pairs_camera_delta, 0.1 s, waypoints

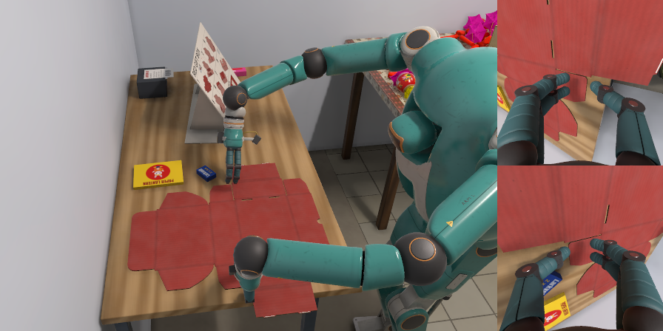R -54 34 1371, -6 98 18, 18 19 -97, 29, tips 0 -24 146, 12 23 146, -12 23 146. L -6 267 1077, -6 42 91, 12 91 -41, 30, tips 0 24 146, 12 -23 147, -12 -23 147. Base. Camera 915, 0 -78 -62

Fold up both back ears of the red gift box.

R: position x=-1 y=-3 z=+1 rotation rx=+0.0 ry=+0.4 rz=+0.2 grip=+1 thumb thumb_x=+0 thumb_y=-1 thumb_z=-1 index index_x=+0 index_y=+0 index_z=+0 middle middle_x=+0 middle_y=+0 middle_z=+0 | L: position x=-1 y=-3 z=+0 rotation rx=+0.0 ry=+0.1 rz=+0.7 grip=+1 thumb thumb_x=+0 thumb_y=+0 thumb_z=+0 index index_x=+0 index_y=-1 index_z=+0 middle middle_x=+0 middle_y=-1 middle_z=+0 | base forward=+0 left=+0 turn_left=+0.0
